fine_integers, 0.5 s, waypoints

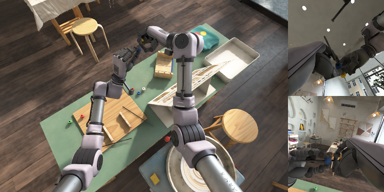R 681 15 351, 9 65 -75, 76 45 48, 0, tips 15 38 108, 21 51 109, 5 44 68, -12 41 59, -27 39 54. L 651 31 357, 72 -65 23, 11 -23 -97, 12, tips 15 -26 124, 22 -61 126, 5 -45 62, -12 -43 56, -28 -40 51. Base. Head 0 65. Camera 221 0 806, 43 0 -90, 0 -100 0
68135,1546,35059,-11905,-24790,-9852,0,1520,3844,10772,2120,5078,10897,500,4372,6756,-1152,4094,5940,-2738,3870,5419,65112,3115,35672,-7474,14790,-19631,1165,1462,-2628,12448,2162,-6052,12610,500,-4533,6245,-1180,-4315,5598,-2769,-3993,5106,0,0,0,0,11278

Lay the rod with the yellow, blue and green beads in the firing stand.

68106,1576,35080,-11898,-24788,-9855,0,1630,4188,10586,2120,4779,10798,500,4372,6656,-1152,4194,5840,-2737,3870,5319,65361,3751,35250,-7481,14793,-19632,3187,1458,-1162,12452,2319,-7853,12609,500,-4317,7160,-1167,-4126,6294,-2748,-3709,5784,31,-28,-5,9,11279
